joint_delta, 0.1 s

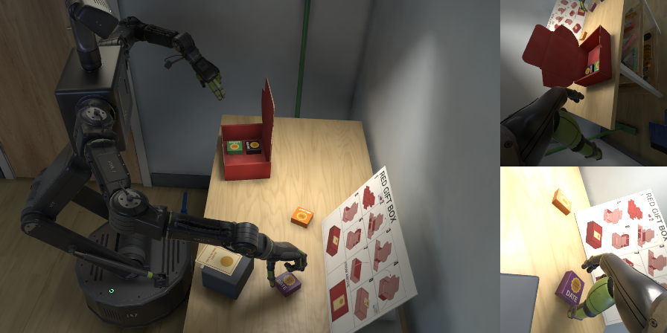R joints 69 70 -80 63 103 -36 -51, 561 -562 830, 18 -28 -94, 88 47 3, 82, tips 15 -2 125, 24 95 126, 6 95 126, -10 40 66, -21 39 60. L joints 11 80 -11 134 73 -55 -14, 394 274 918, 29 16 -94, -57 82 -4, 96, tips 15 12 123, 24 -106 124, 7 -106 125, -10 -40 66, -21 -39 60. Torso joints 366. Base. Camera 360 -1264 1888, 9 74 -67, 99 -11 2

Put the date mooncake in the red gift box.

R469487507481520524474501t500500500i500501500m500500500r500500500l500500500 Lt500500500i500500500m500500500r500500500l500500500
